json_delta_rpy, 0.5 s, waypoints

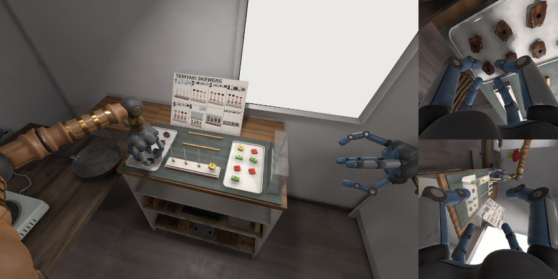R 561 -391 261, 12 94 -33, 73 14 67, 112, tips 0 -66 179, 66 0 179, 0 66 178, -66 0 178. L 668 367 60, 0 0 -100, 97 24 0, 47, tips 0 33 179, 33 0 179, 0 -33 179, -33 0 179. Base. Head 7 45. Camera 117 9 758, 70 9 -71, 12 -99 0

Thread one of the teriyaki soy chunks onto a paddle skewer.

{"right": {"position": {"x": 0.0, "y": -0.3, "z": 0.2}, "thumb": {"thumb_x": 0.0, "thumb_y": 0.3, "thumb_z": 0.0}, "index": {"index_x": 0.2, "index_y": 0.0, "index_z": 0.5}, "middle": {"middle_x": 0.0, "middle_y": 0.2, "middle_z": 0.9}, "ring": {"ring_x": -0.2, "ring_y": 0.0, "ring_z": 0.9}}, "left": {"position": {"x": 0.2, "y": -2.0, "z": -18.0}, "rotation": {"roll": 0.0, "pitch": 0.2, "yaw": 8.4}, "index": {"index_x": -0.1, "index_y": 0.0, "index_z": -0.7}, "middle": {"middle_x": 0.0, "middle_y": 0.7, "middle_z": 0.0}, "ring": {"ring_x": 0.4, "ring_y": 0.0, "ring_z": -0.8}}, "base": {"forward": 0.0, "left": -0.1, "turn_left": 0.0}}
